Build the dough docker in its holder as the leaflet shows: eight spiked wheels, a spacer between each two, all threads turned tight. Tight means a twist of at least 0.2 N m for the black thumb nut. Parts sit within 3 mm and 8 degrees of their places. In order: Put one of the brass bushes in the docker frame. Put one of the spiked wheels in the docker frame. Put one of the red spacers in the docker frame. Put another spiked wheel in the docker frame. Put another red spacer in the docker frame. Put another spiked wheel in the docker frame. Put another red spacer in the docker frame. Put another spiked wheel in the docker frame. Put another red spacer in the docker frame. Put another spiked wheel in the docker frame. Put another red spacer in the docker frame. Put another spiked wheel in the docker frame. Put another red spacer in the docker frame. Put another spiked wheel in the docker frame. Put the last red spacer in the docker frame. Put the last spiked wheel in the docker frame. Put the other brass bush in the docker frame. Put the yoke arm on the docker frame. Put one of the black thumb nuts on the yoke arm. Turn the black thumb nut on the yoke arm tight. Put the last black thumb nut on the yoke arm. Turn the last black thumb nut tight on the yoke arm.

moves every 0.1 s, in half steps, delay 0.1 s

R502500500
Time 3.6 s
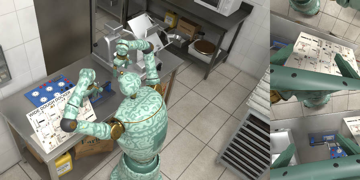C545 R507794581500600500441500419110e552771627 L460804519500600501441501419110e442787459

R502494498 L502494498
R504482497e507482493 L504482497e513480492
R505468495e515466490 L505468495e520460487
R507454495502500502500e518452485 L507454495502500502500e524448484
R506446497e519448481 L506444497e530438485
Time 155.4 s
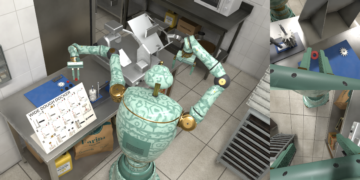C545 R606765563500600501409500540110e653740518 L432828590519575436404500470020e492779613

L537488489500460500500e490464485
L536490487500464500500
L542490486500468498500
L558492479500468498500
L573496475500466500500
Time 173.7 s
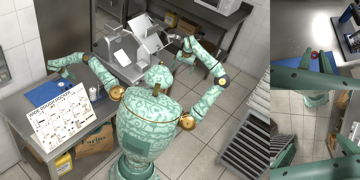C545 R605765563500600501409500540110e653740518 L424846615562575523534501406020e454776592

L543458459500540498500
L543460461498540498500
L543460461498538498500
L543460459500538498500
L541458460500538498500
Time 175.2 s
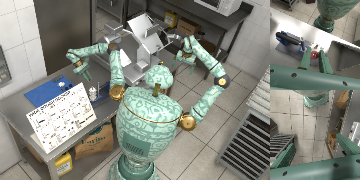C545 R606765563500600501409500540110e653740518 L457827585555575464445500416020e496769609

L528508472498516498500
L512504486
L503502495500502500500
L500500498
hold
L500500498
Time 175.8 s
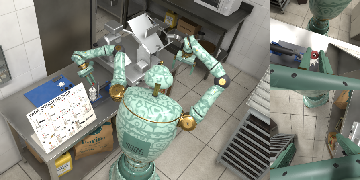C545 R605765563500600501409500540110e653740518 L461828581553574459439500421020e502772611

L500508498
L499516496
L500524498
L500526498
L500530500
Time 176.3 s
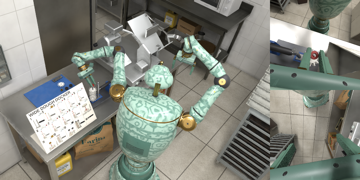C545 R605765563500600501409500540110e653740518 L461832581553574459439500420020e501775612

L500534500
L500534500
L500530498
L500520498
L500508500500500500510
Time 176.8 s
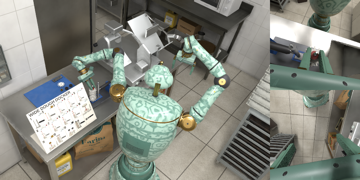C545 R605765563500600501409500540110e653740518 L461840581553574459439500420020e500780614

L500502500500500500507
hold
hold
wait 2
L493490505
L482482513
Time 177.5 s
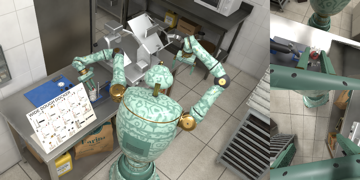C545 R606765563500600501409499540110e653740518 L460839582553574459439500420027e500780614

L465476525
L454476533500502500539
L458486530500514500500
L465498521500528500500
L468510519500536500500
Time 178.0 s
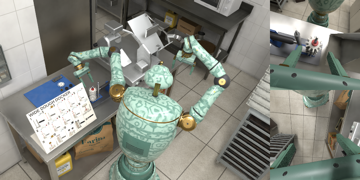C545 R605765563500600501409500540110e653740518 L450836588549574454432500427066e494778613

L465516521500538500500
L461520522500538500500
L459520522500538500500
L459520522502538502500
L461520522502540500500e501528506
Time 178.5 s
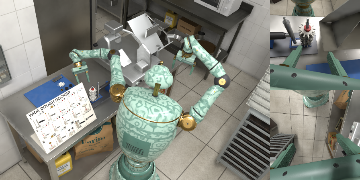C545 R605765563500600501409499540110e653740518 L440841594531574440411500454066e494787615

L461518522500540500500e503530506
L459518524500538502500
L459520524500538502500
L459520524500538500500
L459520524500538500500
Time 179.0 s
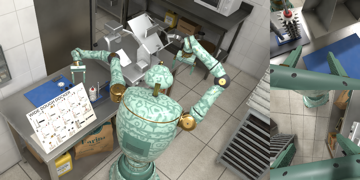C545 R606765563500600501409499540110e653740518 L430846600509574433401500487066e494796616

L459518524502540500500
L461518524502540502500
L461518524500538502500
L459518524500538502500
L459518524500538500500
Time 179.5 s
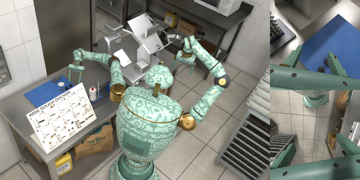C545 R605765563500600501409499540110e653740518 L418852607483574435403500526066e495805617

L459520526500540500500
L459520526500540500500e504522499
L459518526502538502500
L459518524502538502500
L461518524500538500500
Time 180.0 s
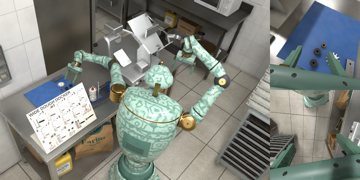C545 R605765563500600501409499540110e653740518 L408857613464574444416500554066e495811617

L461518526500540500500
L459518526502540500500
L459518526502538502500
L461518526500536502500
L463518524500536500500
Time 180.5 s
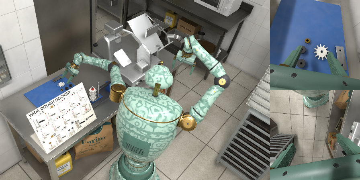C545 R605765563500600501409499540110e653740518 L397862620446574461442501581066e494817616

L468514519500530500500
L478510513502522502500
L489504508502512502500
hold
hold
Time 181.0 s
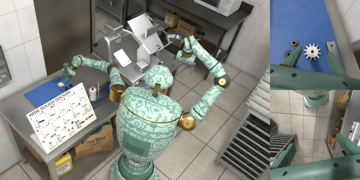C545 R605765563500600501409500540110e653740518 L393864623440574469453500588066e493820615

hold
L495508497
L491518493500502498500
L486530488
L484536486
L488534490
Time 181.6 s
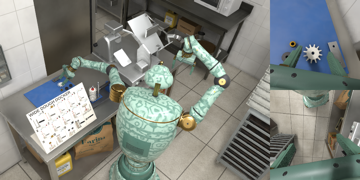C545 R605765563500600501409499540110e653740518 L390871620441575469454500589066e491823614

L495526495
L500514498
L500506500
hold
hold
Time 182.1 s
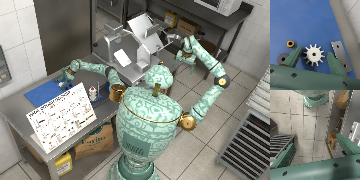C545 R605765563500600501409499540110e653740518 L390874620441575469454500589066e490825613

L500498498500500500487
hold
hold
L502500500
L502500500500500500496
hold
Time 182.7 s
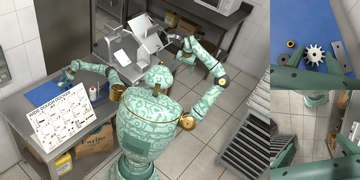C545 R605765563500600501409500540110e653740518 L390874620441574469454500589057e490825613

hold
L500486498e503486504
L502472498
L509452493
L518442487500498500500
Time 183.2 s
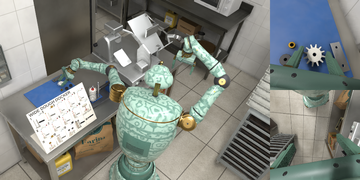C545 R605765563500600501409500540110e653740518 L390869619441575469454500589057e492821614

L522452487500486500500
L520470487500474500500
L522476483500466500500
L529474478500464500500
L537470474500462500500
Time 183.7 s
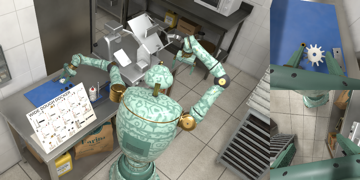C545 R605765563500600501409500540110e653740518 L397859616449575458436500577057e494816616

L541468474500462500500
L541468474500462500500
L541468474498462500500
L541468474500462498500
L541468474500462498500
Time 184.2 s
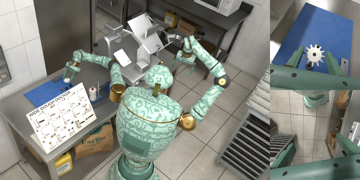C545 R605765563500600501409500540110e653740518 L409850609467575442413500549057e495809617

L541468474500462498500
L541468474500462500500
L541468474500462500500e498460500
L541468474500462498500e494460499
L541470474500462498500e495460497
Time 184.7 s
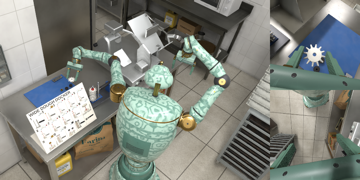C545 R606765563500600501409500540110e653740518 L418843604486575435402500520057e495800617

L541468474500462500500
L541468474500464500500
L541468476500464498500
L541470476500462498500
L541470476500462498500
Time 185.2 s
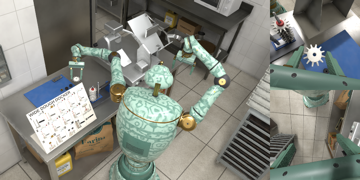C545 R605765563500600501409500540110e653740518 L430834597511575434401500484057e494790616

L539470476500462498500
L537472478500464500500
L534478481500464500500
L530482483500464500500
L528486484500462498500
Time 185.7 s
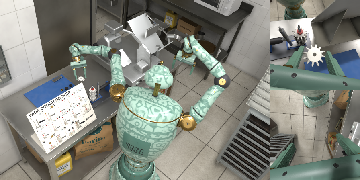C545 R606765563500600501409500540110e653740518 L438828593529575440410500456057e493780613

L532486481500462498500
L549488473500466500500
L565490462500468500500e535470493
L573498459500468500500e540480496
L569504460500468498500e534486497
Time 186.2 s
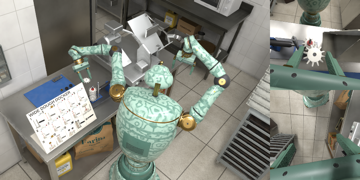C545 R606765563500600501409500541110e653740518 L454826584548575454431500428057e498773611

L552508468500474498500
L534508481500482500500
L515506492500490500500
L506502497
hold
